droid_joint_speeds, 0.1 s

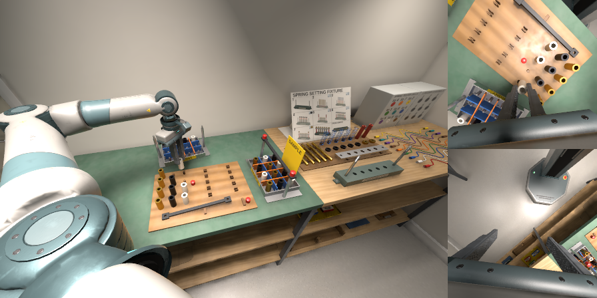R joints 123 56 -96 124 -62 98 -111, 443 -275 329, 0 0 -100, 0 100 0, 128. L joints 84 88 -84 119 -90 90 -50, 425 522 120, 0 0 -100, -99 -16 0, 23. Torso joints 728. Base. Head 37 39. Camera 122 52 604, 62 47 -63, 60 -80 0

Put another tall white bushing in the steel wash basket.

[0.00, 0.01, 0.00, 0.01, 0.00, 0.00, 0.00, 0.00, -0.03, -0.17, 0.09, -0.82, -0.02, 0.06, -0.65, 0.90, 0.000, 0.000, 0.000, 0.00, 0.00, 0.00]
